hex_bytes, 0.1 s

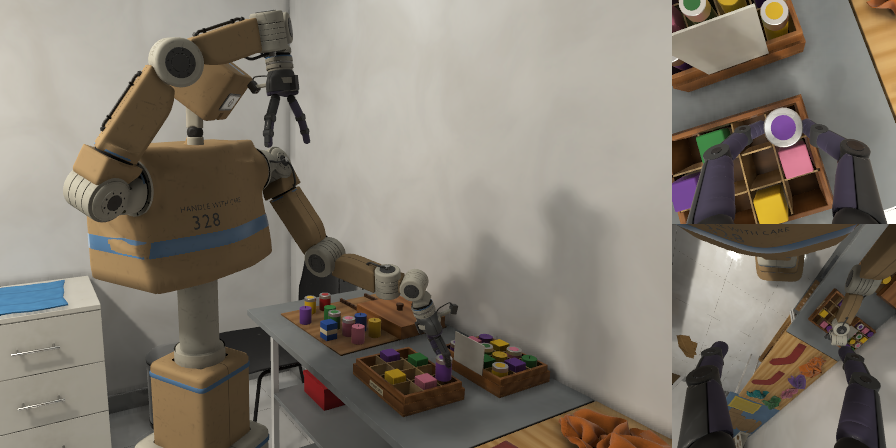R -105 72 1244, 12 99 -7, 50 0 87, 126, tips 0 -74 146, 0 74 147. L 301 669 1410, 39 92 9, 22 1 -98, 37, tips 0 27 146, 0 -27 146. Base. Camera 781, 0 21 98, 100 -1 0

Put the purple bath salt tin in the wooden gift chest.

8008008008008008000008008008008008008007C97FF877800800800D22800800800800800800800800800
